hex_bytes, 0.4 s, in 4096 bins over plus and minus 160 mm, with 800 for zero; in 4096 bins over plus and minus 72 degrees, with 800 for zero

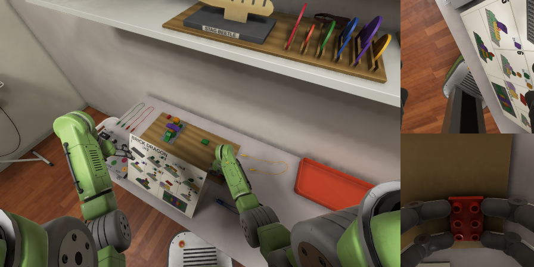R 109 886 345, 0 100 0, 87 0 -49, 26, tips 18 -22 130, 18 20 130, -18 20 130, -18 -21 130. L -357 618 286, 0 100 0, 81 0 58, 126, tips 18 74 147, 18 -74 147, -18 -74 147, -18 74 147. Base. Camera 900, 0 81 58, 100 0 0

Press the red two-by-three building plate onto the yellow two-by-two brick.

93D8B54DC8038047D7E9A8058117FE8007F17FC8007F27F48008117F1800800800800800800000800800800800800800800800800800800800800800800
